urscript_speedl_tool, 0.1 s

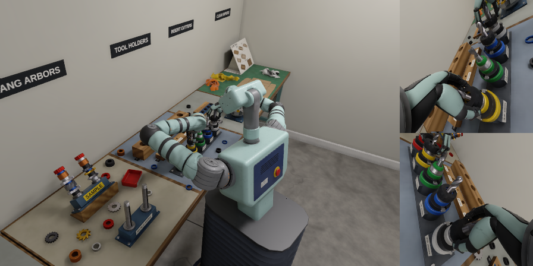R 143 871 1525, 1 100 1, -100 1 -6, 42, tips 13 13 104, 21 68 105, 5 68 105. L 3 870 1257, 0 100 0, 40 0 -91, 42, tips 14 -12 104, 20 -67 105, 5 -67 105. Base. Camera 1002, 3 55 84, 100 -6 0

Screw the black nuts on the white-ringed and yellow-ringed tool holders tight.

speedl(in_tool([0.004, -0.003, 0.002, -0.01, 0.03, 2.05]), a=5) # right
rq_move(169) # right
set_thumb([0.000, 0.000, 0.000]) # right
set_index([0.000, 0.000, 0.000]) # right
set_middle([0.000, 0.000, 0.000]) # right
speedl(in_tool([0.000, 0.000, 0.000, -0.02, -0.04, 1.97]), a=5) # left
rq_move(168) # left
set_thumb([0.000, 0.000, 0.000]) # left
set_index([0.000, 0.000, 0.000]) # left
set_middle([0.000, 0.000, 0.000]) # left
set_base([0.000, 0.000, 0.00])
